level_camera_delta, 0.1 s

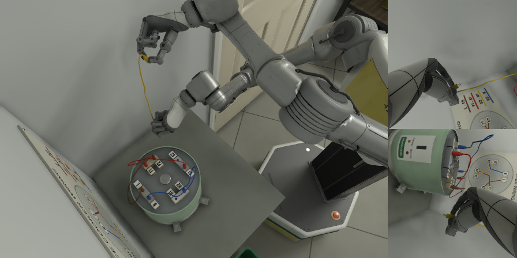R -161 873 455, -83 53 14, -16 0 -99, 1, tips 18 38 121, 19 63 123, 7 47 75, -11 43 67. L -135 567 484, -48 49 -73, 83 -1 -55, 0, tips 18 -40 122, 19 -62 123, 7 -49 67, -11 -47 60. Base. Camera 1820, -2 90 45, 100 2 0

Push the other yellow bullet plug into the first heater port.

R500500500500500500505t499495500i499506499m500500501r500500501 L500500500500500500501t497492497i501507497m500501501r500500500 B500500500
